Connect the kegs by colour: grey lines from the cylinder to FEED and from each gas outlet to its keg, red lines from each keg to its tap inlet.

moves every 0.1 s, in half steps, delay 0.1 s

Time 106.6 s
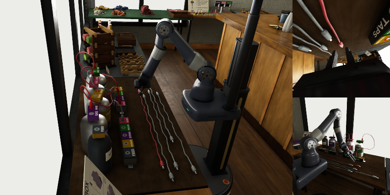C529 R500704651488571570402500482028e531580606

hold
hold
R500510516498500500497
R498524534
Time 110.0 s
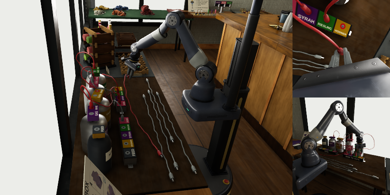C529 R477684657477597503429481568016e547571625

R466502492460522527500
R464502492462524529500
R462502491464524530500
R458506485468520528500
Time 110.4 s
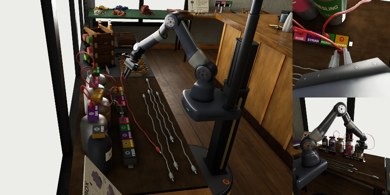C529 R469685656456588481445491583016e546575633

R452510481474516526500
R456512481482510520500
R464510484488506512500
R478504488494502506500
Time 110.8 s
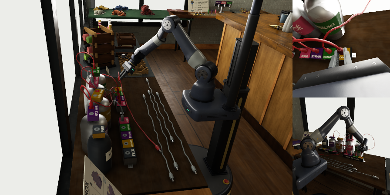C529 R460687653438573471457499590016e542581637

hold
R502498500500500502500
hold
hold
